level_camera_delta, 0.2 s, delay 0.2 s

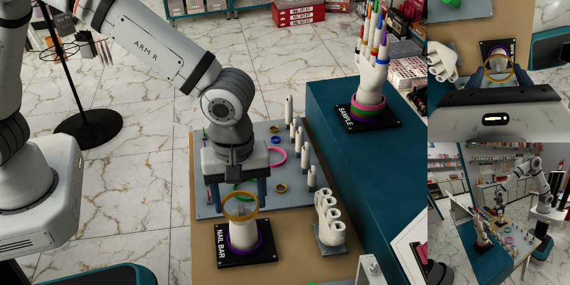R -15 539 525, 0 100 -1, -100 0 -6, 68. Camera 649, -7 60 80, 99 12 0

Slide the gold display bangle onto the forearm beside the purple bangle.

R501544500501500500494
